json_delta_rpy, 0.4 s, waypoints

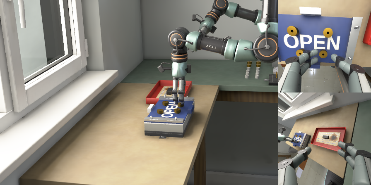R 403 -115 201, 45 61 -66, 34 -80 -50, 69, tips 0 -44 145, 12 43 147, -12 42 146. L 386 320 91, 1 -1 -100, 0 -100 1, 33, tips 0 26 146, 12 -25 147, -12 -25 147. Base. Camera 63 1971 664, 27 -91 -31, -96 -27 -5

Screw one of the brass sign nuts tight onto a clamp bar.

{"right": {"position": {"x": 0.0, "y": -0.4, "z": 0.0}, "thumb": {"thumb_x": 0.0, "thumb_y": -0.1, "thumb_z": -0.1}, "index": {"index_x": 0.0, "index_y": 0.4, "index_z": 0.0}, "middle": {"middle_x": 0.0, "middle_y": 0.4, "middle_z": 0.0}}, "left": {"position": {"x": -0.7, "y": 1.8, "z": -17.0}, "rotation": {"roll": 0.0, "pitch": -0.1, "yaw": 0.0}, "grip": 0.15, "thumb": {"thumb_x": 0.0, "thumb_y": -7.9, "thumb_z": 0.0}, "index": {"index_x": 0.0, "index_y": 7.8, "index_z": 0.0}, "middle": {"middle_x": 0.0, "middle_y": 7.8, "middle_z": 0.0}}, "base": {"forward": 0.0, "left": 0.2, "turn_left": 0.0}}
